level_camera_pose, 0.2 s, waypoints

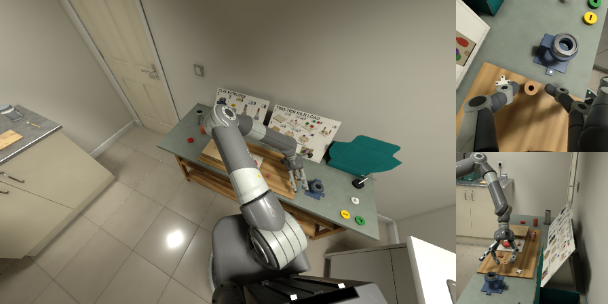R 431 821 470, 51 86 -8, -13 -2 -99, 50, tips 0 -38 176, 30 125 157, 0 36 178, -30 124 157. Base. Camera 907, 0 80 61, 100 0 0
R608705368551586492487498401050t500500500i500500500m500500500r500500500 B500500500

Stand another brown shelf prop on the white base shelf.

R608709368551586492487498401048t500501500i500498501m500497500r500499501
